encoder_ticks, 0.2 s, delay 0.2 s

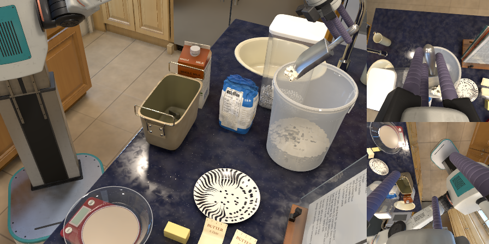R joints 142 11 89 74 83 143 -164, 432 58 579, 0 0 -100, 0 -100 0, 116. L joints 138 38 -35 31 7 -64 -144, 606 925 447, 31 59 -75, 91 -42 4, 31. Torso joints 831. Camera 1307 256 963, -69 22 -69, 30 95 0
3664,2173,3066,2893,2988,3674,184,116,3622,2480,1649,2400,2130,1324,414,31,831

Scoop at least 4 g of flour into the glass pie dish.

3664,2173,3066,2893,2988,3674,184,116,3625,2479,1649,2401,2130,1322,414,1,831
